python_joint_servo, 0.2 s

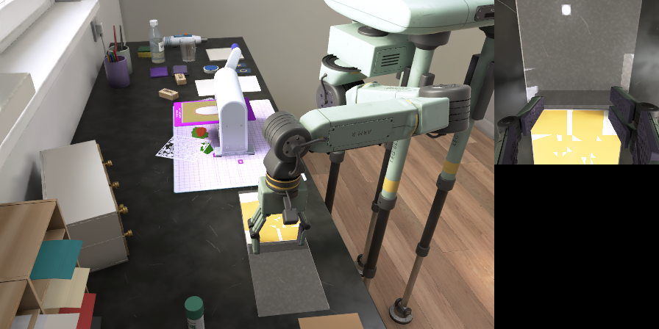R joints -96 109 86 99 70 90 -79, 590 347 916, 1 0 -100, 97 -26 1, 82. Torso joints 605. Camera 877 874 1507, -32 -77 -56, -92 38 0
arm.servo_j([-1.671, 1.906, 1.499, 1.729, 1.228, 1.576, -1.381])
arm.gripper.move(0.082)
torso.move(0.605)

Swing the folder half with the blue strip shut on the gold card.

arm.servo_j([-1.703, 1.928, 1.516, 1.752, 1.205, 1.559, -1.583])
